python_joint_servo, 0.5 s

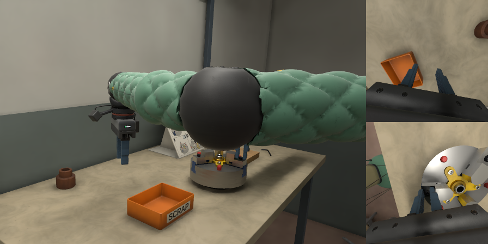R joints 69 19 -73 112 -106 106 166, 629 97 126, 0 0 -100, 98 19 0, 16. L joints 91 57 -94 89 90 -87 92, 849 450 152, 1 0 -100, 87 -50 0, 46. Torso joints 688. Base. Camera 208 1048 451, 57 -80 -21, -81 -59 5
right.servo_j([1.208, 0.337, -1.274, 1.953, -1.842, 1.845, 2.906])
right.gripper.move(0.016)
left.servo_j([1.590, 0.999, -1.632, 1.556, 1.568, -1.517, 1.606])
left.gripper.move(0.046)
torso.move(0.688)
base.move(0.000, 0.000, 0.000)

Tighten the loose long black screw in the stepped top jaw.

right.servo_j([1.258, 0.349, -1.330, 1.965, -1.812, 1.797, 2.242])
